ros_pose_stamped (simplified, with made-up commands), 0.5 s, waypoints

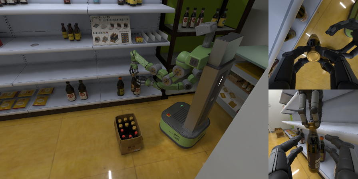R 571 231 555, 91 41 0, 41 -91 0, 64, tips 18 -40 147, 18 40 147, -18 40 146, -18 -40 146. L 639 261 602, -1 0 -100, -99 -12 1, 10, tips 20 12 143, 18 -14 145, -18 -16 145, -18 18 146. Base. Camera -497 1189 1489, 61 -51 -60, -62 -78 3
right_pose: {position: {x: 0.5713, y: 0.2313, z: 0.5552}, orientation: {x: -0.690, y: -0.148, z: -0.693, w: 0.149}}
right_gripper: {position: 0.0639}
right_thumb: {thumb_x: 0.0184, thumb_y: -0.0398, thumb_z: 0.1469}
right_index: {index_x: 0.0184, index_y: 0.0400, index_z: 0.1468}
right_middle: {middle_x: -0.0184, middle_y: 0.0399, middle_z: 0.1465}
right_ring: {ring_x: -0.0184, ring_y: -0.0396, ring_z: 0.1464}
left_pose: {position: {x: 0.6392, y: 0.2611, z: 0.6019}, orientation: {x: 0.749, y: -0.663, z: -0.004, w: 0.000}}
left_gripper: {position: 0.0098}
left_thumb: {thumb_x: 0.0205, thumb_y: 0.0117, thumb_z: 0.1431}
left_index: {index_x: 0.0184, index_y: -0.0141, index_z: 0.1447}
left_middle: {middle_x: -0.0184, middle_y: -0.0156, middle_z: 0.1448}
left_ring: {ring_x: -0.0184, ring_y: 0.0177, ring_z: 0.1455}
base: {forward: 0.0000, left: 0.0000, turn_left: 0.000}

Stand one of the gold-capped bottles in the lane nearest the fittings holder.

right_pose: {position: {x: 0.5710, y: 0.2313, z: 0.5557}, orientation: {x: -0.690, y: -0.148, z: -0.693, w: 0.149}}
right_thumb: {thumb_x: 0.0182, thumb_y: -0.0395, thumb_z: 0.1469}
right_index: {index_x: 0.0184, index_y: 0.0403, index_z: 0.1468}
right_middle: {middle_x: -0.0184, middle_y: 0.0403, middle_z: 0.1464}
right_ring: {ring_x: -0.0184, ring_y: -0.0399, ring_z: 0.1465}
left_pose: {position: {x: 0.6390, y: 0.2613, z: 0.6051}, orientation: {x: 0.965, y: -0.262, z: -0.001, w: -0.002}}
left_gripper: {position: 0.0000}
left_thumb: {thumb_x: 0.0187, thumb_y: -0.0135, thumb_z: 0.1275}
left_index: {index_x: 0.0184, index_y: 0.0263, index_z: 0.1159}
left_middle: {middle_x: -0.0184, middle_y: 0.0259, middle_z: 0.1159}
left_ring: {ring_x: -0.0184, ring_y: -0.0264, ring_z: 0.1156}
